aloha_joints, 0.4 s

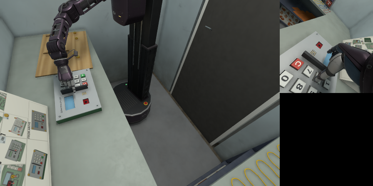R joints 73 -2 -93 53 94 -43 -25, 543 171 938, 0 1 -100, 28 96 1, 59, tips 13 -9 104, 13 87 105, 5 37 66, -9 34 55, -18 33 50. Torso joints 755. Base. Camera 619 767 1501, -45 -45 -77, -76 64 7
[1.281, -0.032, -1.630, 0.925, 1.638, -0.749, -0.444, 0.73, 0.013, -0.009, 0.104, 0.013, 0.087, 0.105, 0.005, 0.037, 0.066, -0.009, 0.034, 0.055, -0.018, 0.033, 0.050, 0.755, 0.000, 0.000, 0.000]

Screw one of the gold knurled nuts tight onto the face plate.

[1.292, -0.004, -1.637, 0.976, 1.624, -0.746, -0.407, 0.58, 0.013, 0.003, 0.105, 0.013, 0.078, 0.106, 0.005, 0.036, 0.062, -0.009, 0.034, 0.056, -0.018, 0.033, 0.049, 0.755, 0.000, 0.000, 0.000]
